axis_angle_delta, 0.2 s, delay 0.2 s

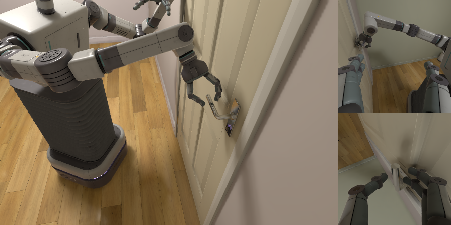R 843 -115 1023, 59 -22 -78, 78 40 48, 38, tips 0 -24 145, 12 37 147, -12 26 147. L 496 209 1189, 17 -95 -26, -98 -19 3, 126, tips 0 75 145, 12 -74 147, -12 -74 147. Camera 896 -685 1506, -24 67 -70, 94 34 1

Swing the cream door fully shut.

right position: -7.5 0.6 3.6; rotation: 0.03 0.99 -0.14 0.6; gripper: 3.1; thumb: 0.0 0.0 0.1; index: 0.0 -1.3 -0.1; middle: 0.0 -0.2 0.0
left position: 0.0 0.0 -0.1; rotation: 0.53 0.66 0.53 0.1
